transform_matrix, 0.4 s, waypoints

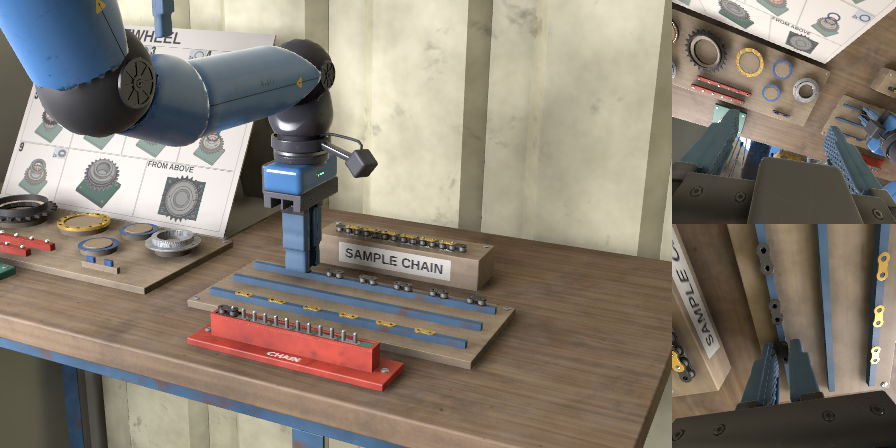R 551 -324 33, 0 0 -100, -99 16 0, 16. L 617 -67 293, 0 0 -100, 0 -100 0, 94. Base. Camera -434 -676 420, 91 29 -31, 30 -95 0
right matrix: -0.158 -0.987 -0.001 0.551 -0.987 0.158 -0.003 -0.324 0.003 0.000 -1.000 0.033; gripper: 0.016
left matrix: 1.000 0.000 -0.001 0.617 0.000 -1.000 0.000 -0.067 -0.001 0.000 -1.000 0.293; gripper: 0.094
base: 0.000 0.000 0.000

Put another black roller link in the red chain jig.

right matrix: -0.159 -0.987 0.000 0.550 -0.987 0.159 -0.004 -0.324 0.003 -0.001 -1.000 0.032; gripper: 0.007
left matrix: 1.000 0.000 0.000 0.616 0.000 -1.000 0.000 -0.067 0.000 0.000 -1.000 0.293
